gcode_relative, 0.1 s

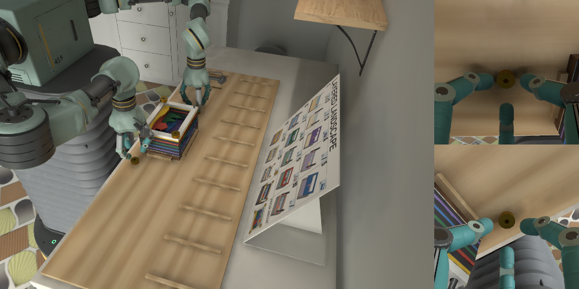R 370 -151 882, 0 -1 -100, -89 -46 1, 36, tips 0 -26 147, 22 13 146, -22 13 147. L 460 145 866, 0 0 -100, 48 -88 0, 36, tips 0 26 147, 22 -13 146, -23 -13 146. Base. Camera 770 -735 1499, -19 73 -66, 96 28 3

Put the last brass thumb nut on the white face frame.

T1 G91 G1 X0.0 Y0.3 Z-2.3 A0.0 B0.0 C0.0 S36.1
T2 G91 G1 X0.0 Y0.0 Z0.0 A0.0 B0.0 C0.0 S36.0
